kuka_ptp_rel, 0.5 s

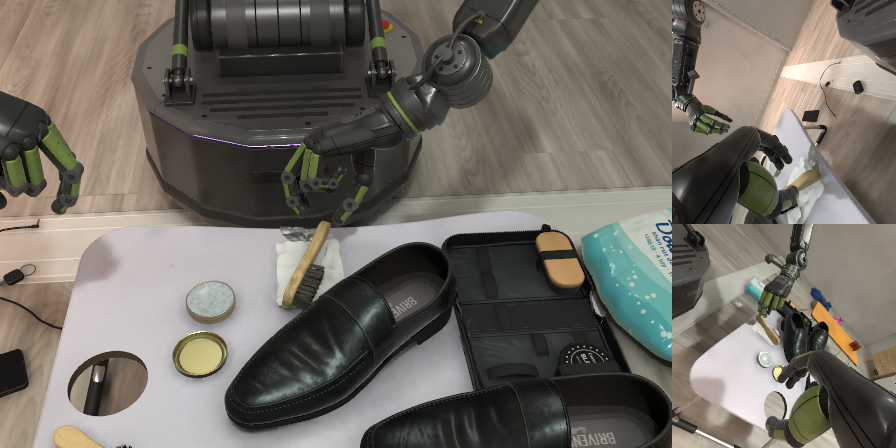R joints 67 33 -70 44 -70 72 90, 594 -245 430, 9 0 -100, 4 100 1, 46, tips 15 17 124, 24 77 126, 6 77 125, -10 40 66, -21 39 59. L joints 69 28 -118 70 -4 23 37, 504 45 317, 38 -28 -88, 24 95 -20, 28, tips 15 -25 124, 24 -68 125, 6 -69 125, -10 -41 65, -21 -39 60. Torso joints 20. Camera 1152 13 883, -74 5 -67, 7 100 0

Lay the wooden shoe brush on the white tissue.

R: GRIP(45.9)
L: PTP_REL {A1 8.79, A2 12.75, A3 -5.18, A4 21.01, A5 3.49, A6 -13.64, A7 9.20}
L: GRIP(49.7)
L: SET_thumb({thumb_x 0.5, thumb_y 8.9, thumb_z 0.0})
L: SET_index({index_x 0.0, index_y -9.0, index_z 0.0})
L: SET_middle({middle_x 0.0, middle_y -9.0, middle_z 0.0})
